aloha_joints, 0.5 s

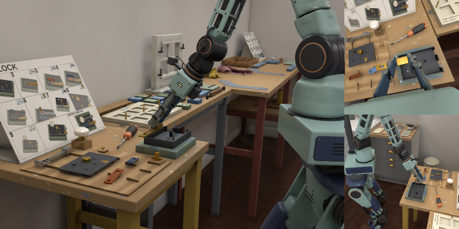R joints 51 24 24 141 -164 19 156, 443 -212 104, 53 -24 -82, -41 -91 0, 37. Torso joints 385. Base. Camera 410 1008 429, -1 -97 -25, -100 0 4
[0.897, 0.414, 0.424, 2.457, -2.869, 0.325, 2.720, 0.27, 0.385, 0.000, 0.000, 0.000]

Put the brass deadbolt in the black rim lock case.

[1.544, 0.520, 0.763, 2.420, -2.884, 0.247, 2.357, 0.19, 0.385, 0.000, 0.000, 0.000]
